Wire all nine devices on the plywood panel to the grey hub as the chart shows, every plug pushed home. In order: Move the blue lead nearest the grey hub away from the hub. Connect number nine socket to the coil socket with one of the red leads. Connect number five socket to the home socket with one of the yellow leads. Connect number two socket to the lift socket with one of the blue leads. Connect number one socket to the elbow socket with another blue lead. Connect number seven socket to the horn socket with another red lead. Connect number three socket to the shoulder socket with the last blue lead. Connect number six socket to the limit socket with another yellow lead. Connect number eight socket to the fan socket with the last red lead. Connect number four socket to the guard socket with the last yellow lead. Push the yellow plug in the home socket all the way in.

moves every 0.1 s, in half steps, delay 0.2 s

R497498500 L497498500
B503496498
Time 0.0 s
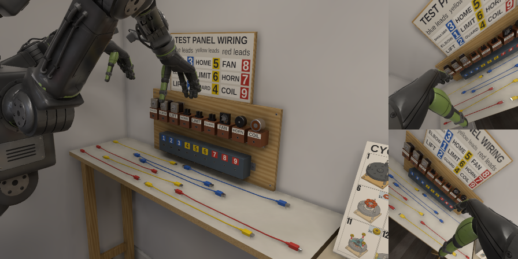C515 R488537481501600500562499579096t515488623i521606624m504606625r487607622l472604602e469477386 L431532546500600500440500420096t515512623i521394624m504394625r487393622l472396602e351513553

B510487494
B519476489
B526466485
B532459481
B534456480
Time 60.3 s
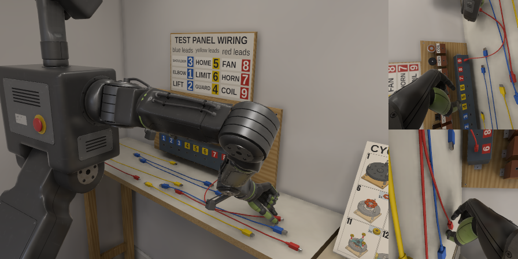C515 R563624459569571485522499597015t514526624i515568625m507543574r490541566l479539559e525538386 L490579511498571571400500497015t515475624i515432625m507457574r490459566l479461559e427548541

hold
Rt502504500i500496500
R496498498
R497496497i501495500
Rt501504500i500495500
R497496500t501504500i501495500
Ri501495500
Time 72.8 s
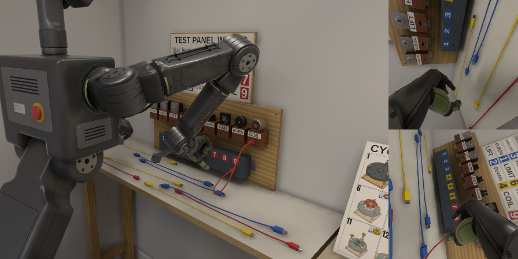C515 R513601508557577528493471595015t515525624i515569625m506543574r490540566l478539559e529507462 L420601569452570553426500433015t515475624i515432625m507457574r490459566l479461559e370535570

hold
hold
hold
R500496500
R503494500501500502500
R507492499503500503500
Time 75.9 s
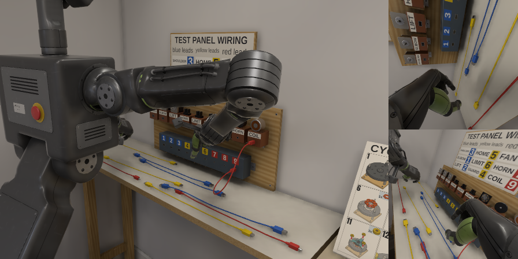C515 R501586496473587541505459591015t515525624i515569625m506543574r490540566l478539559e527516391 L420601569452570553426500433015t515475624i515432625m507457574r490459566l479461559e370536570

R438518507484476508500
R447520508481476503500e513566531
R451524510481476495500e518554547
R451522512478474489500e521552563
R456520516476478484500e520550571
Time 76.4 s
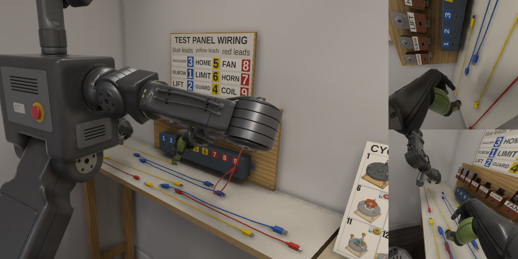C515 R485592497459589520488473595015t515525624i515569625m506543574r490540566l478539559e528537393 L420601569452570553426501433015t515475624i515432625m507457574r490459566l479461559e370535570

R472514516479482478500e519534573
R484514518483486473500e517522574
R495510522484490469500e515512578
R505504525486494465500e515500581
R512500527489498462500e512492581
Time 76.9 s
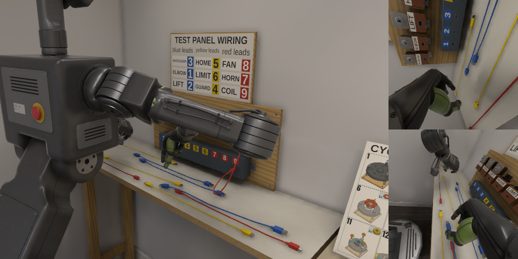C515 R478598501475597495468497595015t515525624i515569625m506543574r490540566l478539559e534548412 L420601569452570553426501433015t515475624i515432625m507457574r490459566l479461559e370535570

R519490529492502460500e510484580
R524484532495504457500e505476579
R527478532498506457500e502470574
R531472534502508459500e501464570
R532468533505510459500e498462564
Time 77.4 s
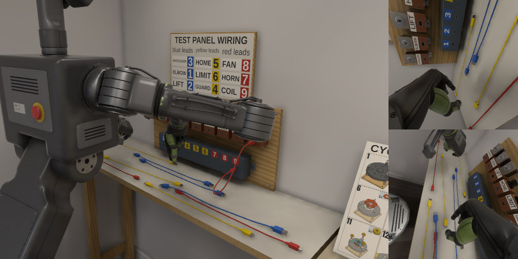C515 R484596509512598486472516594015t515525624i515569625m506543574r490540566l478539559e537545434 L419601569452570553426501433015t515475624i515432625m507457574r490459566l479461559e370535570

R533460530509512461500e496460558
R530454530511512463500e494456552
R526456525510512465500e490460547
R525450526514512467500e490456542 Le500498500
R524460522513510471500
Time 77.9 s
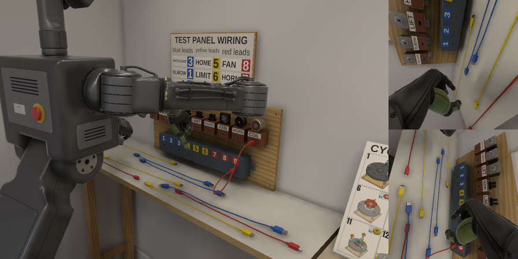C515 R495586518545589490489517598015t515525624i515569625m506543574r490540566l478539559e536534450 L419601569452570553426501433015t515475624i515432625m507457574r490459566l479461559e370536570

R520458517512508474500
R516454516513508479500e489458525
R512462511513508481500e489458522
R510468509510506484500e491472518
R508476506508504488500e493482514
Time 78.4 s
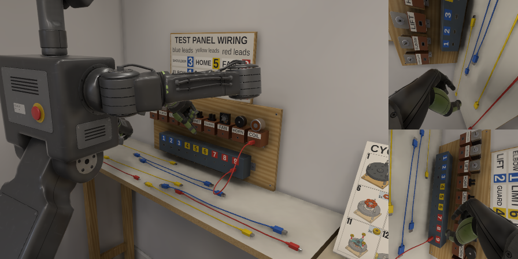C515 R501574524565576495501506600015t515525624i515569625m506543574r490540566l478539559e533524459 L419601569452570553426501433015t515475624i515432625m507457574r490459566l479461559e370536570

R505482503505504491500e495488509
R501490502503502495500e495494507
hold
R499494498
hold
